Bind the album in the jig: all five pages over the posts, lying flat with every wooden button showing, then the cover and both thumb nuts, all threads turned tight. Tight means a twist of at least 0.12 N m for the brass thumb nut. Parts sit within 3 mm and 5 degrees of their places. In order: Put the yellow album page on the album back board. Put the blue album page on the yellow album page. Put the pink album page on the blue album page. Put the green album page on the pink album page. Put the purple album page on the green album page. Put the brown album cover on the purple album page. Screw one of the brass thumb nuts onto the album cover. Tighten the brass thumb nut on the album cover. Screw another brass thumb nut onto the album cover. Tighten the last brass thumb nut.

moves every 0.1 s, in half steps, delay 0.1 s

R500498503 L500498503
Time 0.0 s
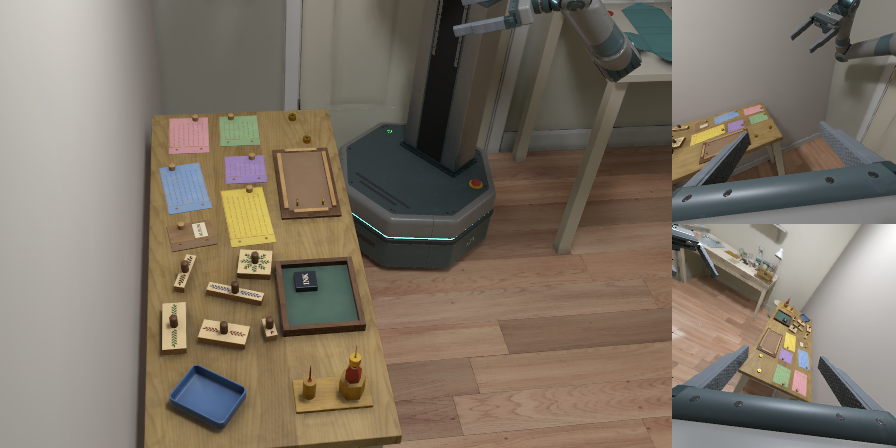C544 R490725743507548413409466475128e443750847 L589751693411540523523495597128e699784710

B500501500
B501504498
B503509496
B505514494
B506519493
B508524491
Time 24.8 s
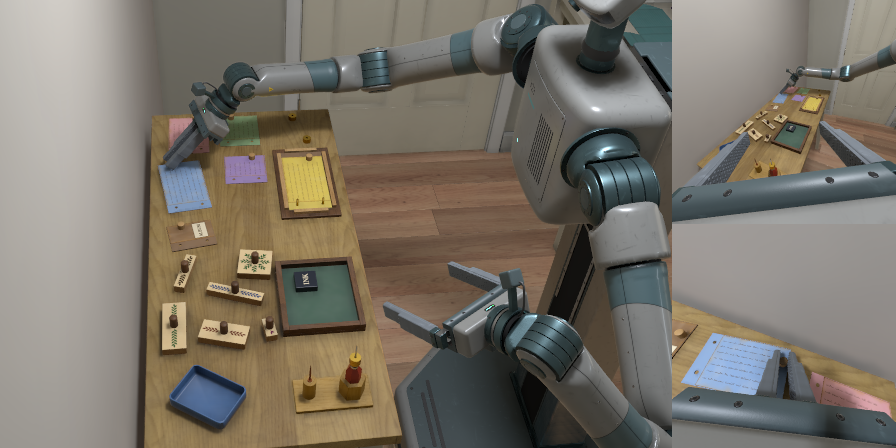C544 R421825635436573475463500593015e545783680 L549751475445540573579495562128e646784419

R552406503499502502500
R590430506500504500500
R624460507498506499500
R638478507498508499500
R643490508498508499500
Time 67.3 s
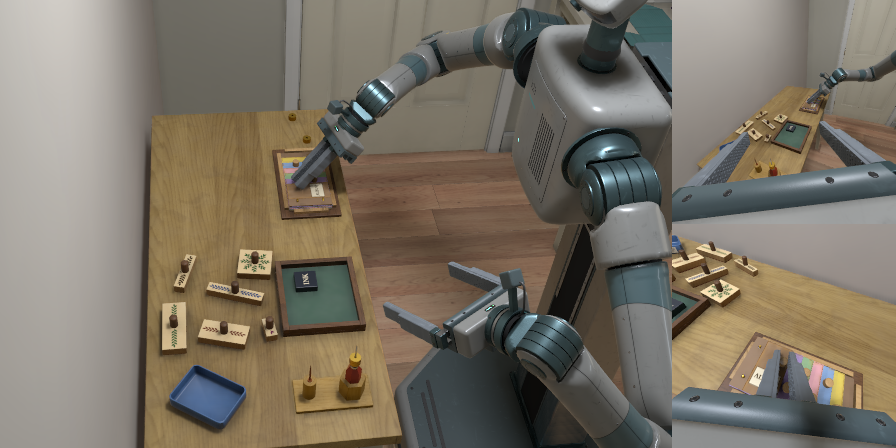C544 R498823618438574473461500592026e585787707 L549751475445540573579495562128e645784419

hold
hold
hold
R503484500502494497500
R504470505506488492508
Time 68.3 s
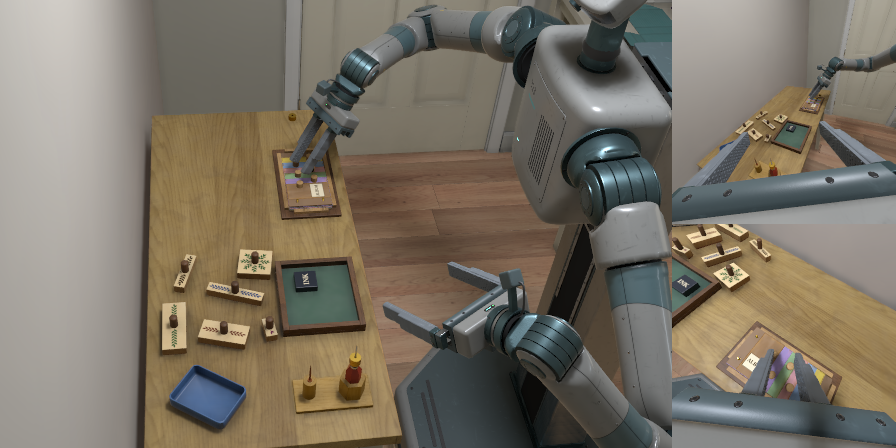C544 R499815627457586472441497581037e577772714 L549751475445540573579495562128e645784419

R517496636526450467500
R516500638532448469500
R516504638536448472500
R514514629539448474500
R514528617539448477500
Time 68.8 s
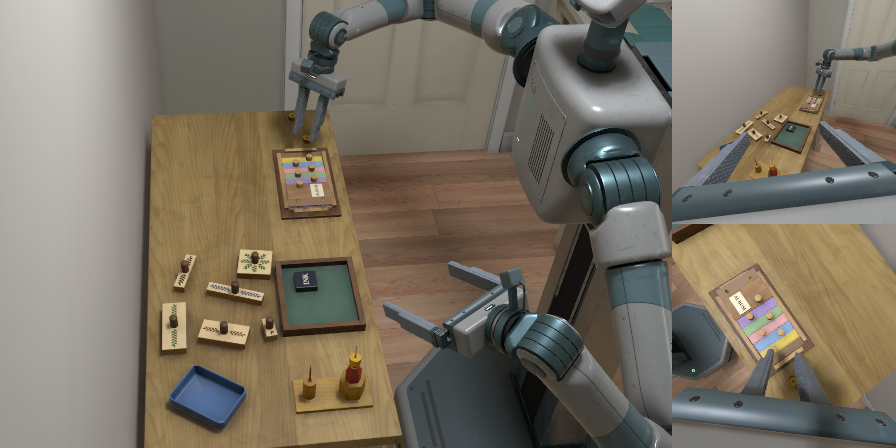C544 R502815655486597482416498554037e577755721 L549751475445540573579495562128e646784419

R510536584534456480500
R508540550526468484500
R505528521516482492500
hold
hold
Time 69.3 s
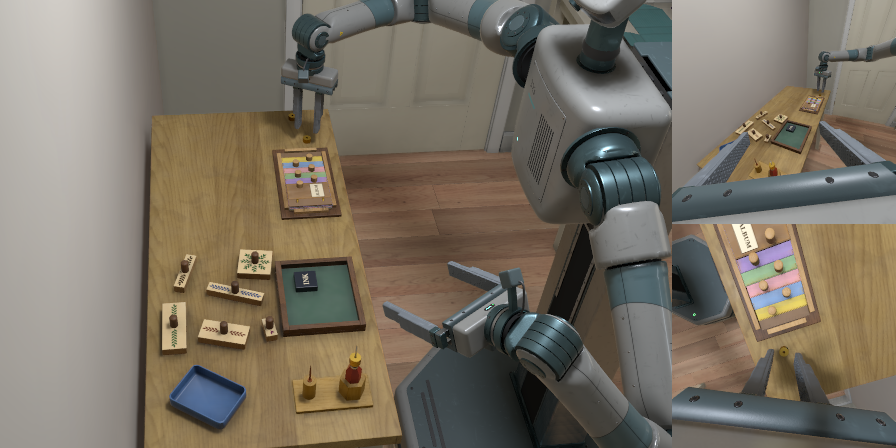C544 R503822669500600499405500531037e573756719 L549751475445540573579495562128e646784419

hold
R502516501
R500532500
R500546500
R501544498
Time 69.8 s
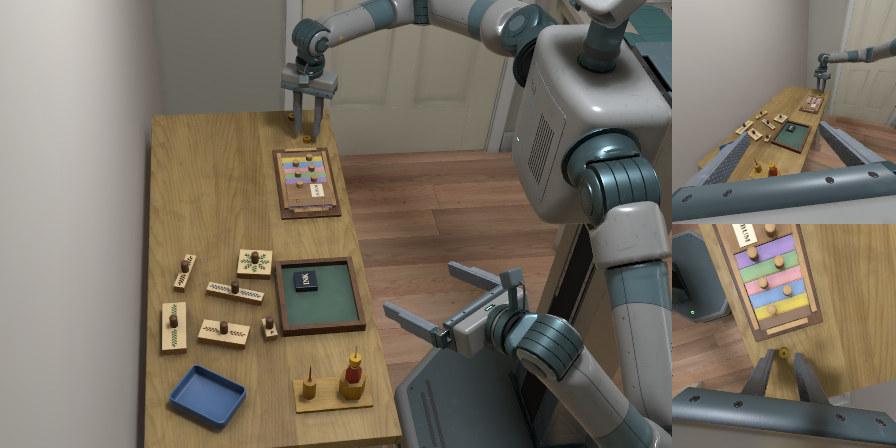C544 R503825669500600500405500531037e573757718 L549751475445540573579495562128e646784419

R503532500
R503518500
hold
hold
hold
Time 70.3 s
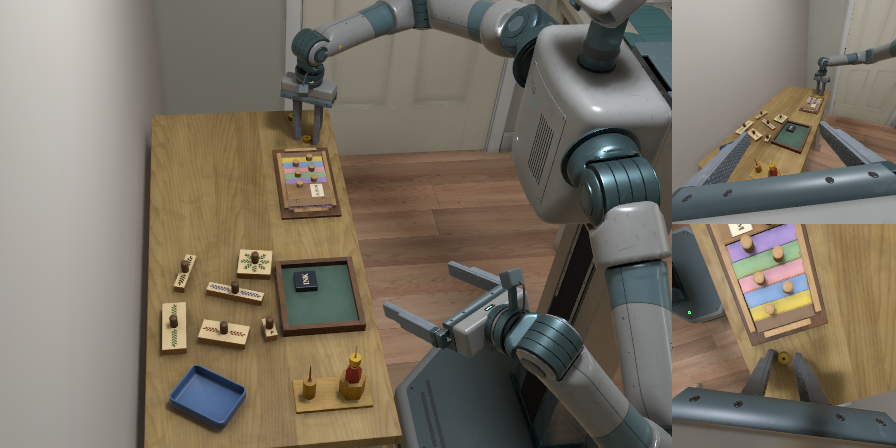C544 R503831669500600500405500531037e573759717 L549751475445540573579495562128e646784419

R503498500500500500495
hold
R502498501500500500495
hold
R502498501500500500495
hold
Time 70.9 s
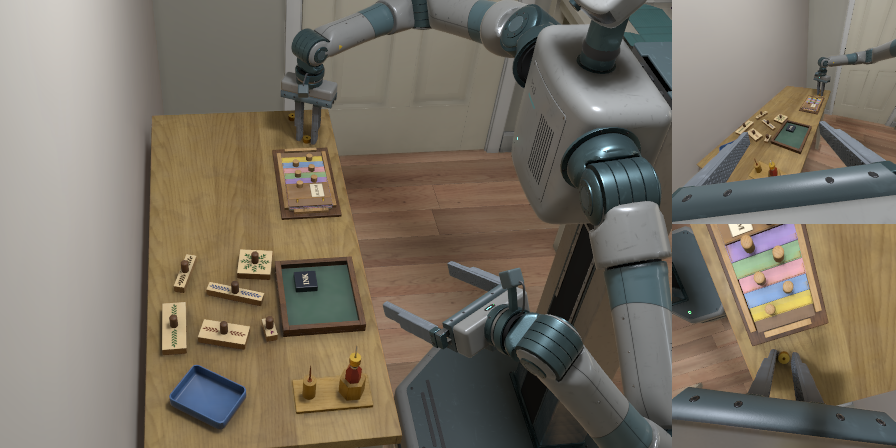C544 R503831669500600500405500531027e573759717 L549751475445540573579495562128e646784419

R503498500500500500495
hold
R501500498500500500495
hold
R500498500500500500495
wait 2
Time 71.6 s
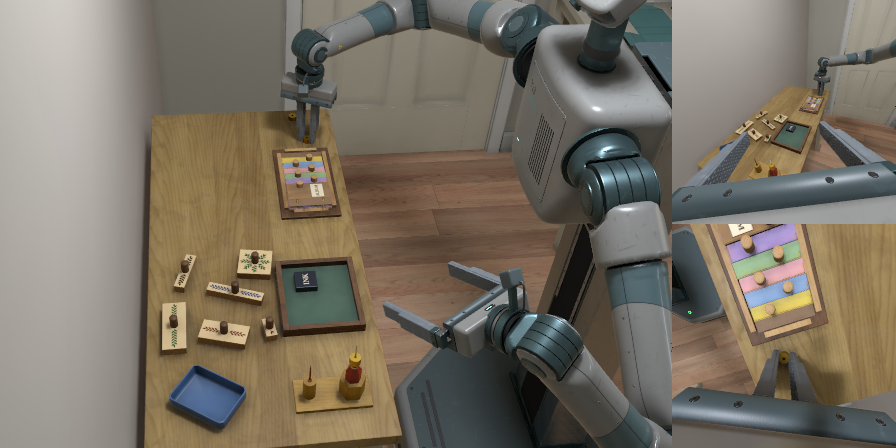C544 R503831669500600500405500531018e573759717 L549751475445540573579495562128e645784419

hold
R503484500500486500500
R503464500500470500500
R503434492500440500500
R500414480500414500500
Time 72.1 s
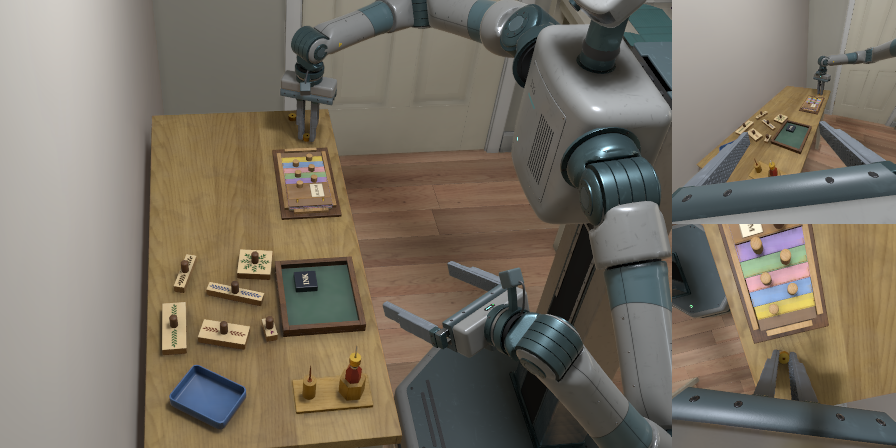C544 R503828669500600500402500521018e572759718 L549751475445540573579495562128e646784419

R497418446500392500500
R493436411500382500500
R493460381500378500500
R491476367500378500500
R490484364500378500500
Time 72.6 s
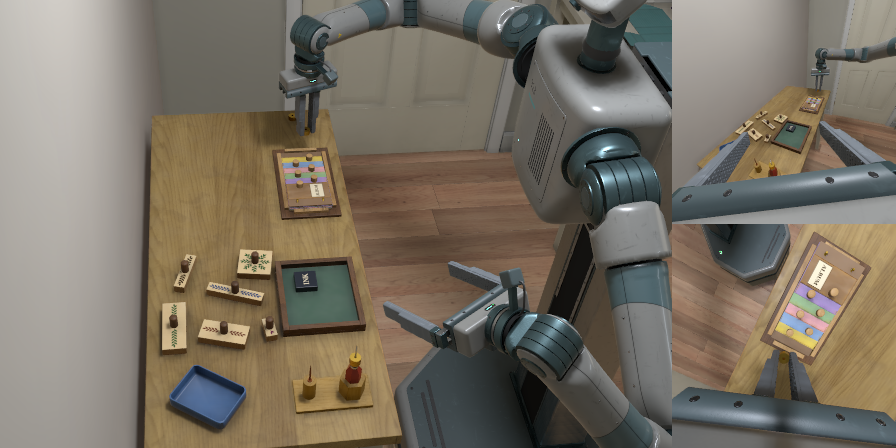C544 R502814654500600500415500447018e564757714 L549751475445540573579495562128e646784419

R492488368500376500500
R493490378500372500500e418500433
R492494385500368500500e421486435
R493496391498366499500
R494498394498366499500
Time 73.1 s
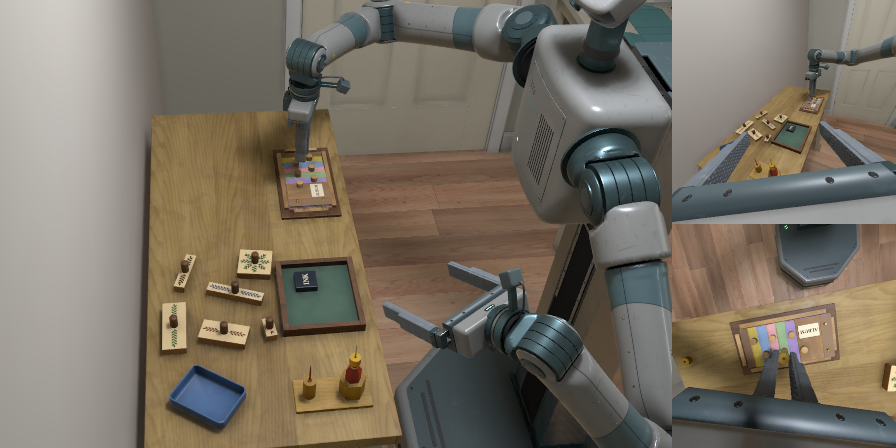C544 R500813628500600501491501400018e547760699 L549751475445540573579495562128e646784419

R493500398497370500500e437490434
R494500406499380502500e440476439
R496500425499402502500e451474449
R499500444499428502500
R500500470500458500500
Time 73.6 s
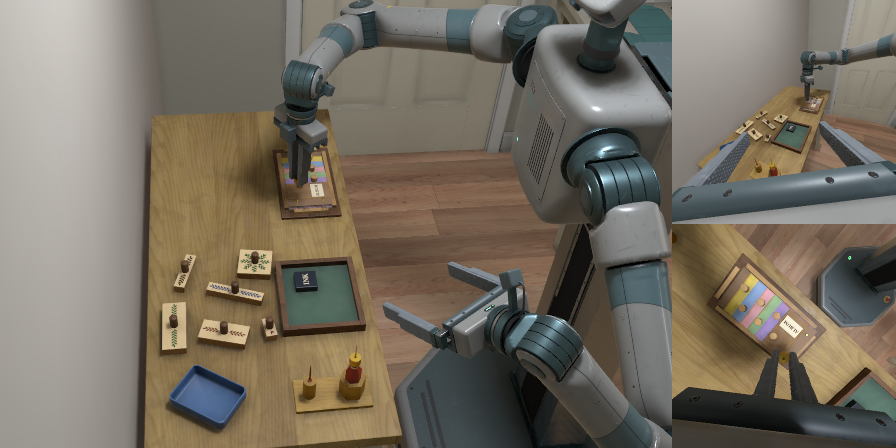C544 R499813608500600500569500428018e534756686 L549751475445540573579495562128e646784420

hold
R501498498
hold
hold
R502510501
R502522501
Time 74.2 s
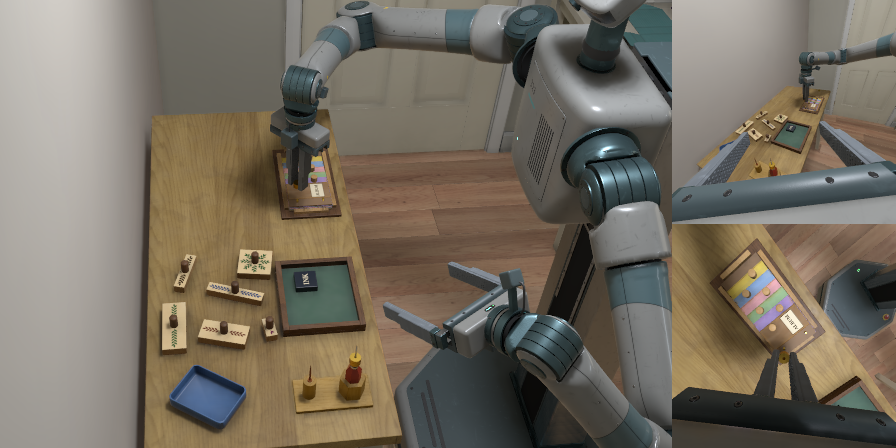C544 R499813605500600500578500437018e532755683 L549751475445540573579495562128e646784420

R503538502
R503544502
R503542502
R502534504
R500526503
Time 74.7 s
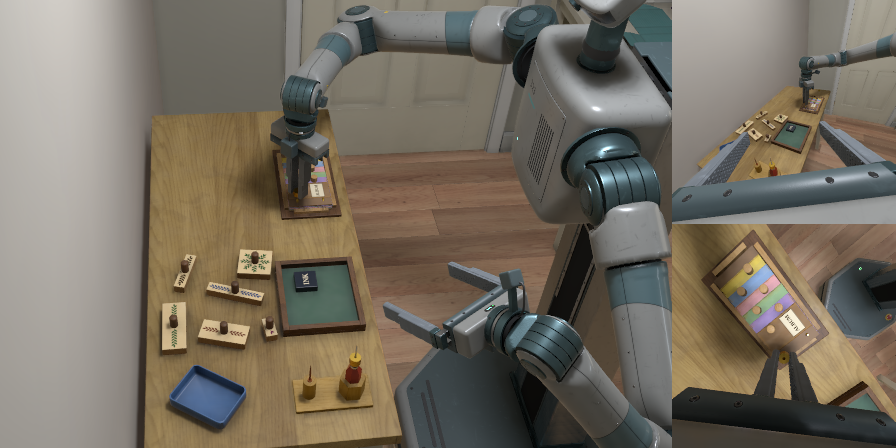C544 R499820605500600500578500437018e533758683 L549751475445540573579495562128e646784420

R502520501
R502514501
hold
hold
R502502501499544502500
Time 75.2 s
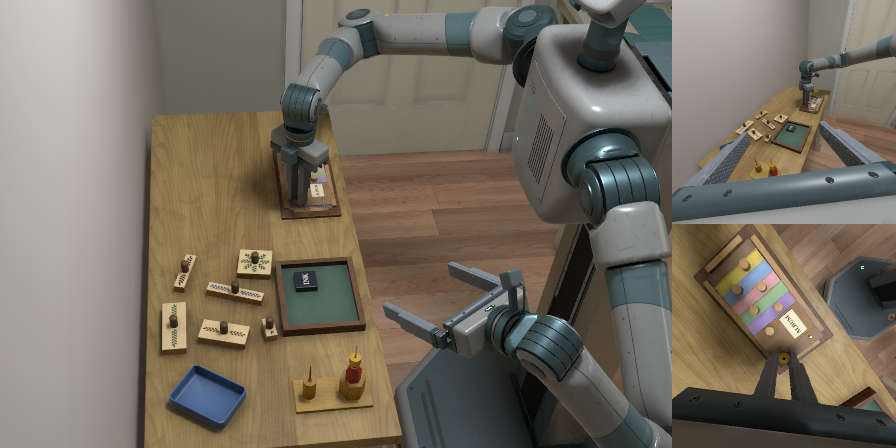C544 R499824606500600500578500437018e534760683 L549751475445540573579495562128e646784420

R502502501499590502500
R502502501499628502500
R502502501500640500500
R502502501500642500500
R502502501500644500500
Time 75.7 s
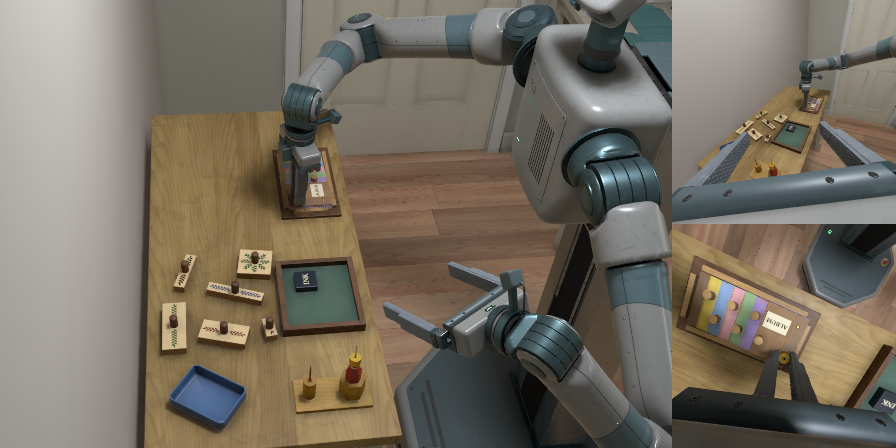C544 R499824606499600500530500405018e535763682 L549751475445540573579495562128e646784420

R502502501499644502500
R502502501499644502500e512540487
R502502501499642502500
R502502501500642500500
R502502501500644500500
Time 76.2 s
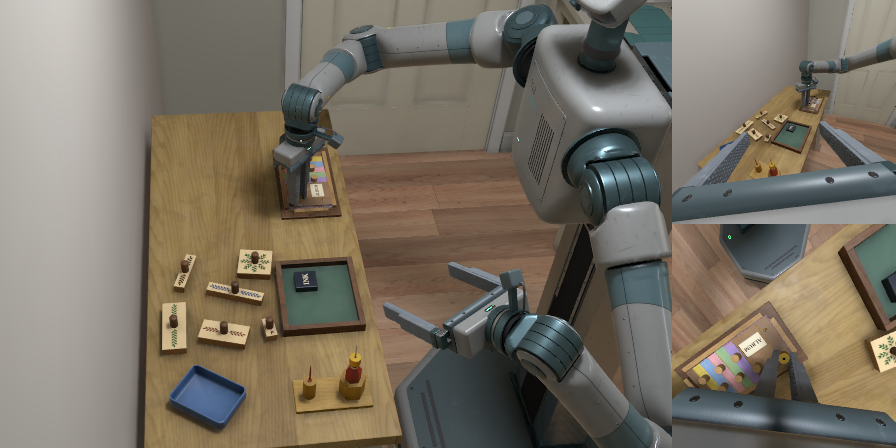C544 R499824606499600501435500424018e537770680 L549751475445540573579495562128e646784419

R503502502500644500500
R503502502499644502500e515544479
R503502502499644502500
R503502502499644502500
R502502501500644500500
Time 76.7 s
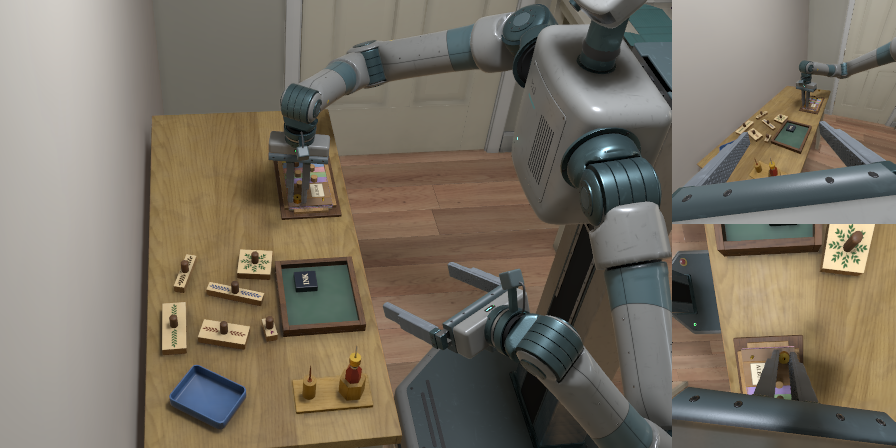C544 R499824606500600501401500516018e539778677 L549751475445540573579495562128e646784419

R502502501500644500500e518548469
R502502501500644500500
R503502502500644500500e514538473
R503502502499644502500e508522486
R503502502499642502500e504510495
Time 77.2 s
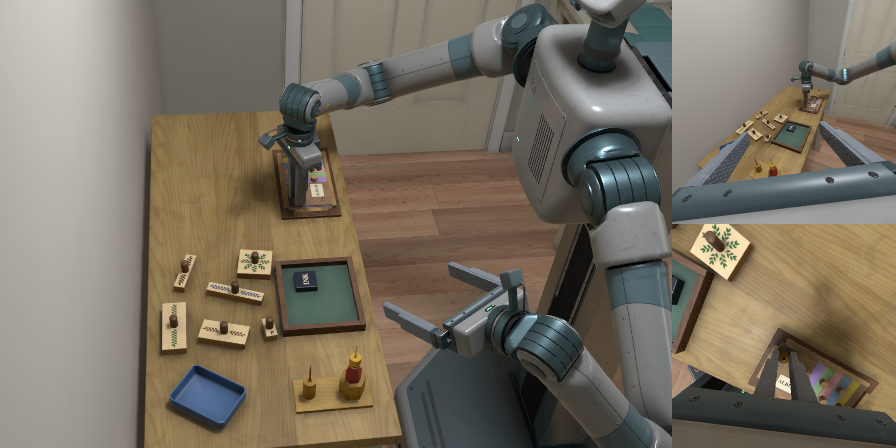C544 R499824606501600501462500592018e543787671 L549751475445540573579495562128e646784420

R503502502500642500500e502504497
R503502502500644500500e502502497
R503502502500644500500e502502497
R503502502500644500500e500502497
R502502501500644500500e500502497
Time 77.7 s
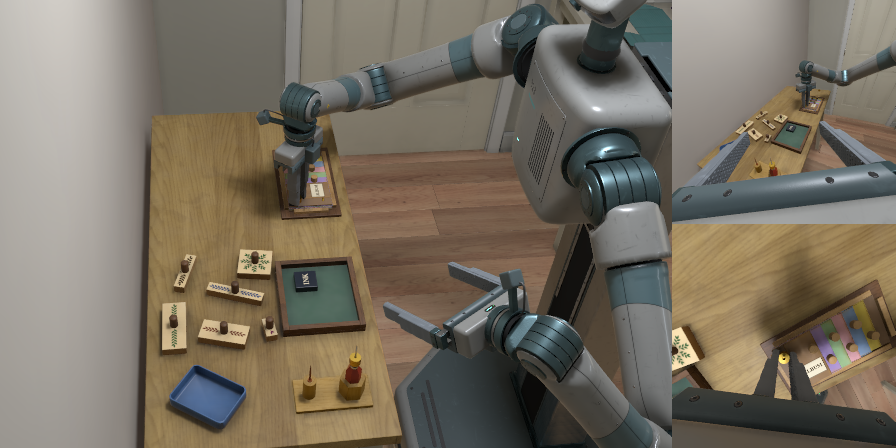C544 R499824606500600500558500581018e544788671 L549751475445540573579495562128e646784420

R502502501500644500500e500502497
R502502501500636500500e501502498
R502502501500598500500
R502502501500554500500
hold
